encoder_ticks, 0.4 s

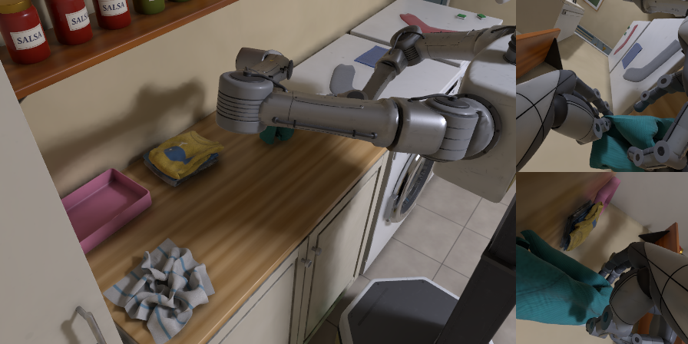R joints 64 32 -95 108 -34 -66 23, 637 64 166, 99 -12 -8, 12 99 0, 65, tips 12 10 134, 25 92 135, 6 92 135, -12 92 132. L joints 86 61 -89 112 92 -13 -21, 678 56 218, 37 -29 -88, -8 93 -35, 0, tips 19 -50 132, 27 -63 136, 5 -61 136, -12 -55 132. Torso joints 766. Base. Camera -101 976 915, 50 -55 -67, -74 -67 0
2781,2410,966,3280,1663,1299,2306,65,12,10,134,25,92,135,6,92,135,-12,92,132,3021,2742,1031,3317,3097,1903,1807,0,19,-50,132,27,-63,136,5,-61,136,-12,-55,132,766,0,0,2048

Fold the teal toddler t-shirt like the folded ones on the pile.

2780,2410,967,3278,1659,1302,2309,62,12,13,134,25,89,135,6,89,135,-11,89,132,3021,2742,1031,3317,3098,1903,1806,0,22,-79,115,21,-40,125,5,-50,130,-12,-55,132,766,0,0,2048
